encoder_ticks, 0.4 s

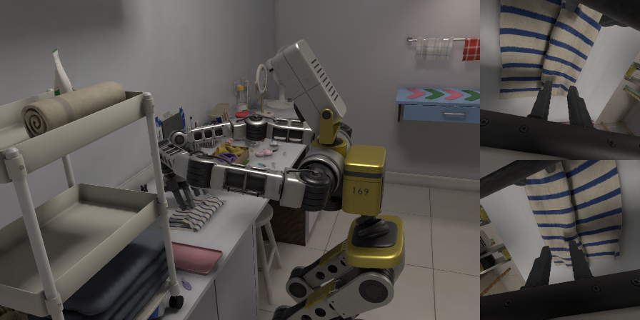R joints 98 -7 -103 35 121 -103 -43, 496 13 829, -35 2 -94, 93 -7 -35, 28. L joints 101 16 -106 59 118 -101 -45, 497 118 825, -33 2 -94, -94 -6 33, 24. Torso joints 235. Base. Camera -159 1219 1492, 35 -86 -37, -93 -36 -6
3166,1968,870,2451,3427,876,1559,28,3202,2233,844,2723,3388,904,1533,24,235,0,0,2048

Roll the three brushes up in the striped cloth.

3233,2079,863,2730,3384,1008,1692,28,3261,2313,834,2910,3346,1009,1581,24,235,0,0,2048
